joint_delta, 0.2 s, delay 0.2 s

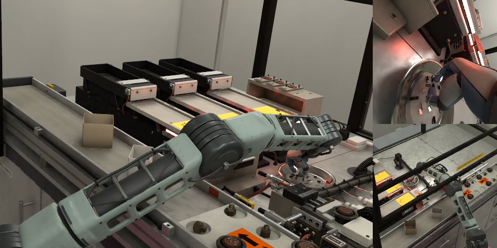R joints 18 57 25 47 18 59 -98, 1142 -97 28, 32 -6 -95, 21 98 1, 7, tips 14 26 91, 15 53 92, 5 37 62, -8 34 55, -18 33 50. Camera -58 -862 644, 64 69 -34, 75 -65 11

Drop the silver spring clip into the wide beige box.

R542452553566534441428509t500495500i499507500m500500500r500500499l500500500
